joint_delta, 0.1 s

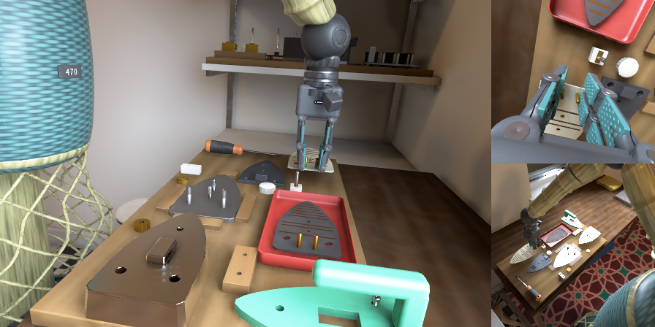R joints 132 -5 29 98 -29 -40 127, 721 74 82, 1 0 -100, -99 -17 -1, 27. Torso joints 548. Camera 798 -593 280, -29 90 -31, 94 32 5

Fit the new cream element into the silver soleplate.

R530527499541494502497473
